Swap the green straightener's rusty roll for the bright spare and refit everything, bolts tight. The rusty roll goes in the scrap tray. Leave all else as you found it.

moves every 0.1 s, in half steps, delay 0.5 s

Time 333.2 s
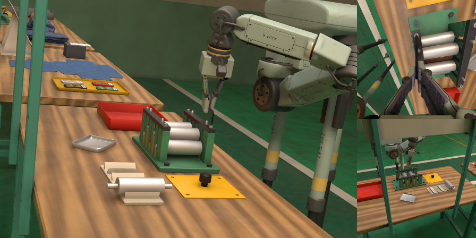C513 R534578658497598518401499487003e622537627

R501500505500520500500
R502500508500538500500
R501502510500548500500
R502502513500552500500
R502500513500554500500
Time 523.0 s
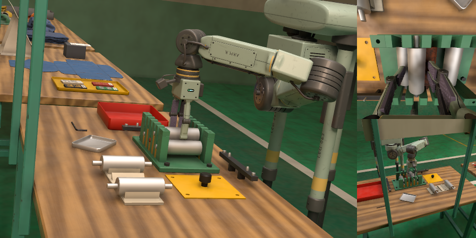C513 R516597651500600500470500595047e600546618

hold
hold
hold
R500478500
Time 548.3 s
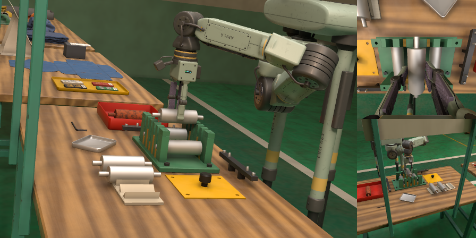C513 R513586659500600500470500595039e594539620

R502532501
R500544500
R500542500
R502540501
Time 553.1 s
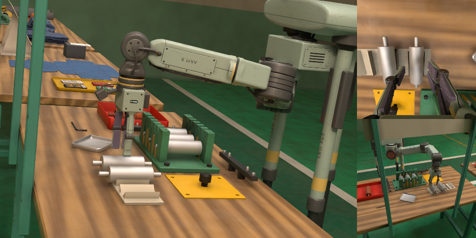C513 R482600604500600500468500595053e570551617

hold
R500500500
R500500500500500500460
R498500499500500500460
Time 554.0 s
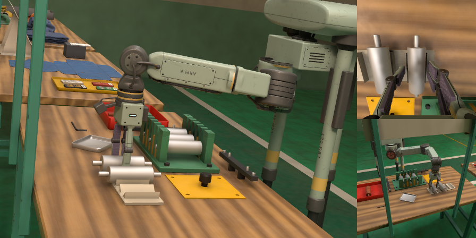C513 R482608604500600500467500595051e571555616

R500500500500500500490
R500500500500500500490
hold
hold
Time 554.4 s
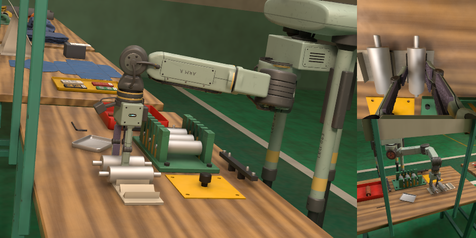C513 R482608604500600500467500595039e571555616

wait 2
R500474500
R500448500
R502420504e493468508
R506406510
R507420516
R508440521
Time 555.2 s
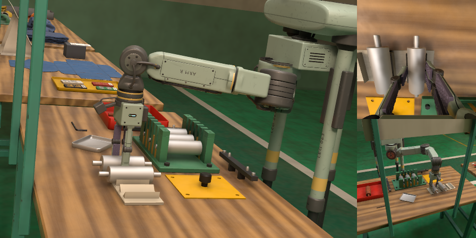C513 R482608604500600500467500595039e571555616

R514456527
R520456537
R531458558
R538462581500502500500
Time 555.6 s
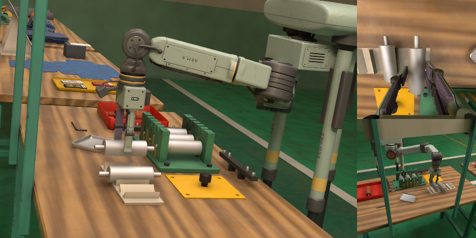C513 R482594605500600500467500595039e570548618

R544474594
R546488595
R548496599501502498500
R548498599
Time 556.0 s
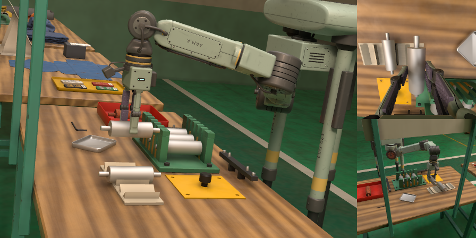C513 R485585612500600500467500594039e575543619

R549498601
R548496599
R547496598
R544496591502502501500
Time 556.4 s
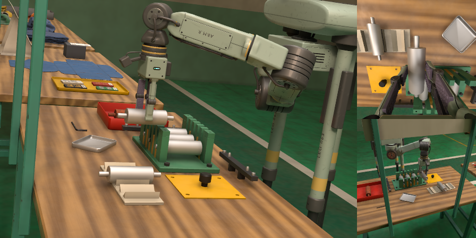C513 R495582631500600499468500595039e583540619

R535496574
R526496555
R511494528501500498500
R504494509
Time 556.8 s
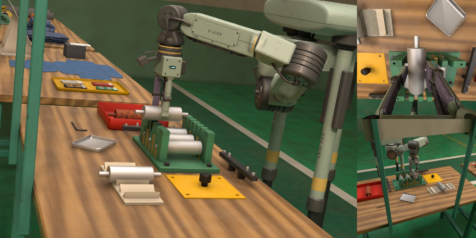C513 R505583652500600499469501595039e588537620

hold
hold
hold
hold
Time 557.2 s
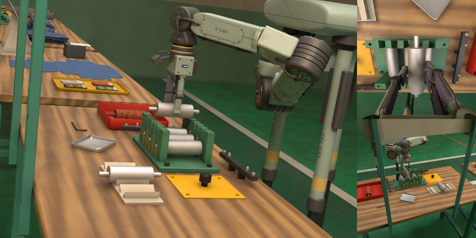C513 R511583666500600500470500595039e589534621

hold
R500496500
R499500502
R499502502
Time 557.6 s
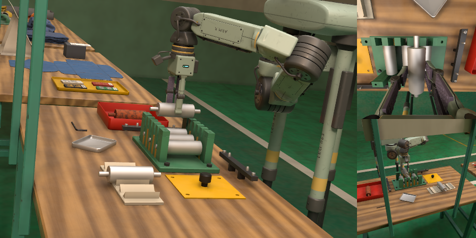C513 R512583666500600500470500595039e589535621

R500500500
R503498499
R502498501
R500500500
R500500500
R500500500
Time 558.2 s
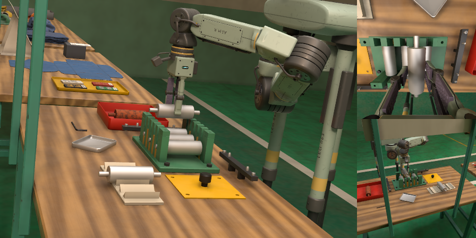C513 R511585666500600500470500595039e588535621

R502498501
hold
R500494500
hold
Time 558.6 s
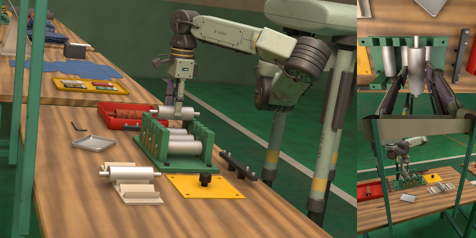C513 R511586666500600500470500595039e589536621

hold
hold
hold
hold
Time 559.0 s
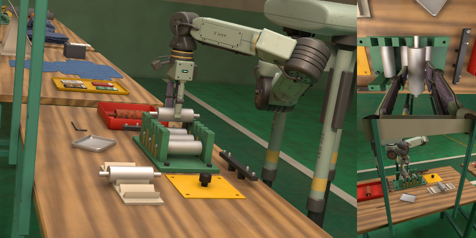C513 R511587666500600500470500595039e589536621

R503492502
Re500508496
hold
R500494500
hold
R500496500
R500510500
R502526501
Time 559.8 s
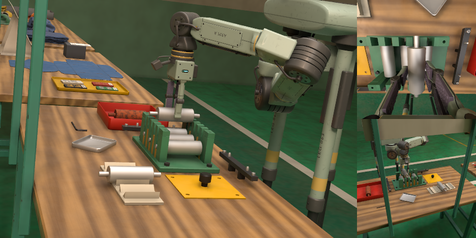C513 R512587667500600500470500595039e588537620

R502532501
R501530498
R500520500
R500512500
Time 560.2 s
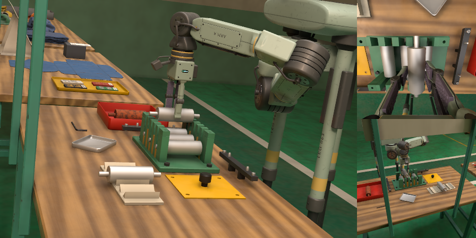C513 R511587666500600500470500595039e588538620

R502502501
R502502501500500500514
hold
hold
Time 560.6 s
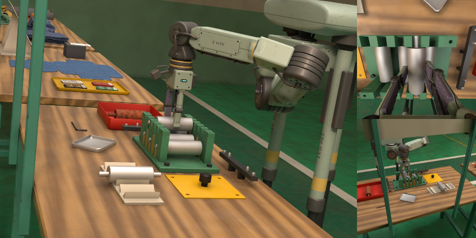C513 R512595666500600500470500595039e588541619

hold
hold
hold
hold
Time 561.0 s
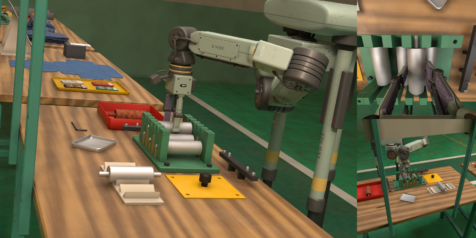C513 R512597667500600500470500595042e588541619

hold
R500478500
R500456500
R501452498
R497460493
R490470471
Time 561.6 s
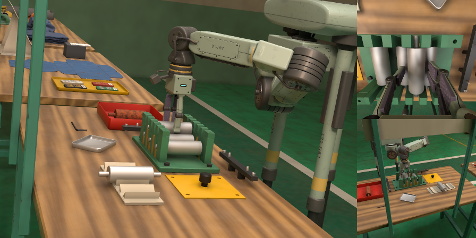C513 R512597667500600500470500595053e588541619

R483476443
R477488414
R471498397
R467502387500498500500
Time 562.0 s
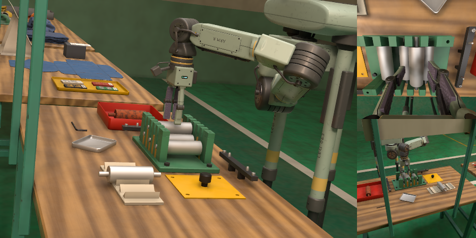C513 R512589666500600500470500595053e589538620

R466502385
R466504385
R466506385
R465514386
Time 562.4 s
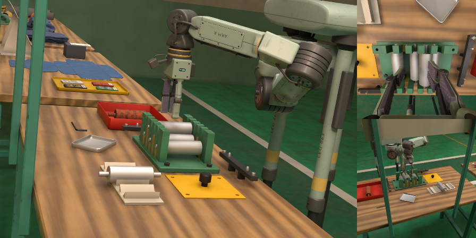C513 R508585653500600500470500595053e590540619

R467522387497498501500
R467534387
R467542392
R469544400
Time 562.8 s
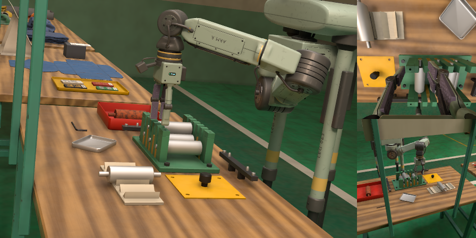C513 R501586629500600501469499595053e588544618

R472542406
R478536424
R482526448
R490512473
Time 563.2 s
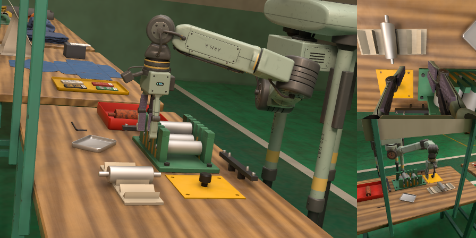C513 R494591605501600501468499595053e580549617

R495504492
hold
R500500500
hold
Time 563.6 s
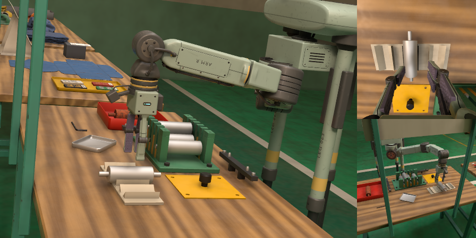C513 R489599587501600501468499595053e572553617

hold
hold
hold
hold
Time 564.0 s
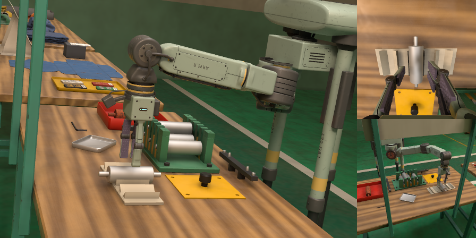C513 R488600585500600500468500595053e572553617

R497500501
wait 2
R501500498500498500500
hold
R500504500
R500518500
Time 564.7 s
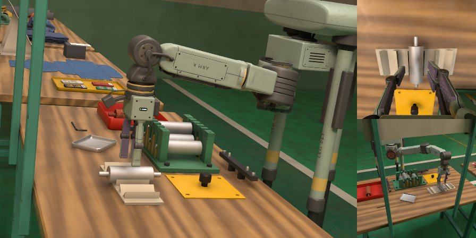C513 R488600585500600500468500595053e571553617

R498534499
R499540497
R500536500
R500522500
